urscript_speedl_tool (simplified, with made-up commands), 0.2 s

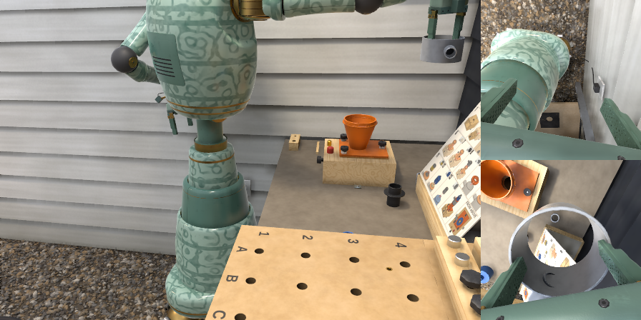R 624 189 1361, 0 100 1, 91 -1 41, 94. L -271 579 1750, 11 99 -4, 44 -1 90, 110. Base. Camera 1395, -1 39 92, 100 4 0

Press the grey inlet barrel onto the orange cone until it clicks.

right: speedl(in_tool([0.000, 0.000, 0.000, 0.00, 0.00, 0.00]), a=5)
right: rq_move(19)
left: speedl(in_tool([0.000, 0.000, 0.000, 0.00, 0.00, 0.00]), a=5)
left: rq_move(0)
set_base([-0.027, -0.022, -0.09])
